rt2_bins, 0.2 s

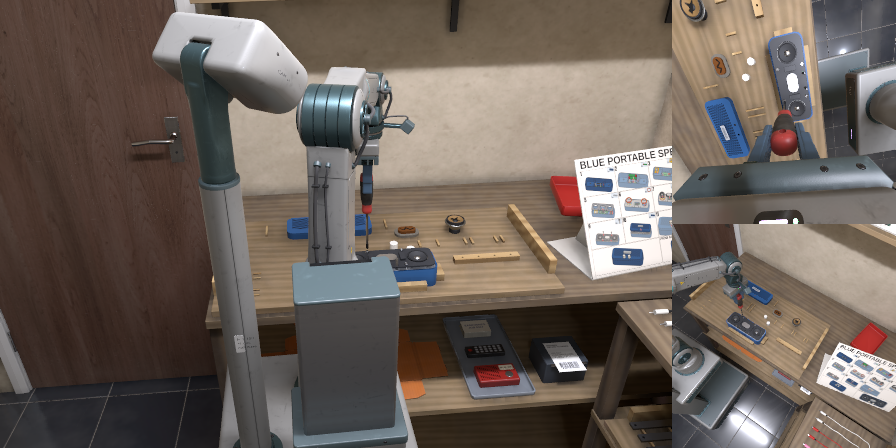R 419 -114 266, 2 1 -100, -99 14 -1, 31. Base. Camera -734 58 820, 87 -7 -49, -10 -99 -2

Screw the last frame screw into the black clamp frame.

0 128 128 127 129 127 213 255 128 128 128
